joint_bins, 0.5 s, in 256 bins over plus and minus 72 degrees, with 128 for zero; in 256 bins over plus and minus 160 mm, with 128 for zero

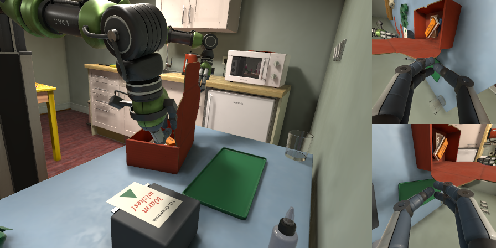R joints 16 38 47 13 -82 -108, 677 -251 190, 6 79 -61, -8 61 79, 0, tips 0 -8 145, 12 7 146, -12 6 147. L joints 15 42 44 12 -88 -106, 678 246 212, 0 -79 -61, 0 61 -79, 0, tips 0 7 145, 12 -7 147, -12 -6 147. Torso joints 838. Base. Camera 807 -713 358, -18 93 -31, 97 21 7

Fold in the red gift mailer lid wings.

123 127 131 127 123 134 1 128 150 114 128 111 118 128 111 119 123 123 133 128 129 133 0 128 112 119 128 141 122 128 142 121 128 128 128 128
